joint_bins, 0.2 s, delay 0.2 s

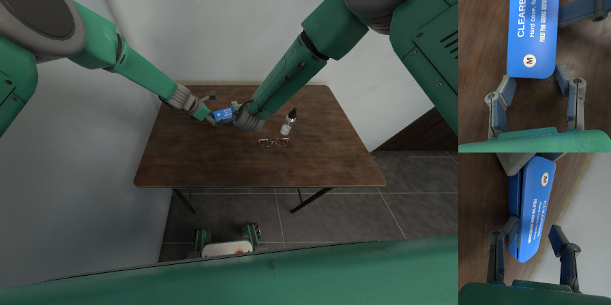R joints 112 -4 26 100 -155 -47 57, 620 -77 51, 80 11 -59, 58 9 81, 47. L joints 108 -9 15 74 56 -20 74, 622 8 15, 24 -54 -81, -91 -41 0, 59. Torso joints 236. Camera 115 -7 507, 55 -5 -83, -10 -100 0

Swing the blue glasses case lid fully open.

133 128 128 126 132 134 125 101 128 128 128 128 128 128 128 105 128
